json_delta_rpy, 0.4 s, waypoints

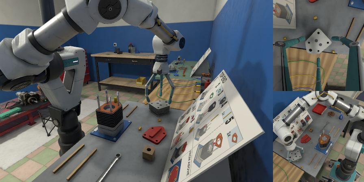R 454 231 76, -1 0 -100, -93 37 0, 110, tips 0 -61 199, 53 30 200, -53 31 200. Camera 611 -451 392, -37 86 -36, 92 39 -2

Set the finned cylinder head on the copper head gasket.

{"arm": {"position": {"x": 0.8, "y": -1.2, "z": -52.8}, "rotation": {"roll": 0.3, "pitch": -0.4, "yaw": -0.5}, "thumb": {"thumb_x": 0.0, "thumb_y": -0.4, "thumb_z": 0.3}, "index": {"index_x": 0.3, "index_y": 0.1, "index_z": 0.0}, "middle": {"middle_x": -0.3, "middle_y": 0.1, "middle_z": 0.0}}}
